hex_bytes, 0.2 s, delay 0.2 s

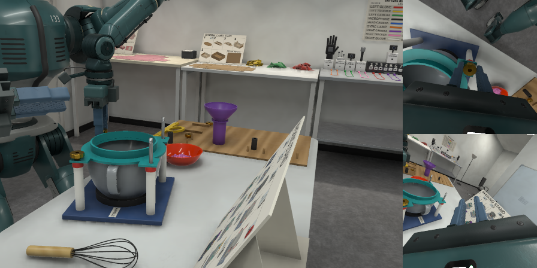R -216 132 579, 79 1 61, 44 -71 -55, 20. L -248 288 946, 0 100 1, 4 -1 100, 29. Base. Camera 439, 1 29 96, 100 -4 0

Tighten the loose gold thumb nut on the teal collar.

800800800800800800D217FB7F58017DE7EED4DFFF800800800
